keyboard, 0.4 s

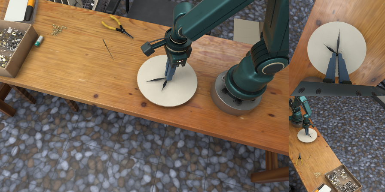R 98 531 349, 0 100 0, -21 0 98, 6. Camera 1293, 3 89 46, 100 -4 0

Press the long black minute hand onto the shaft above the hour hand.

> a6 s1 z2
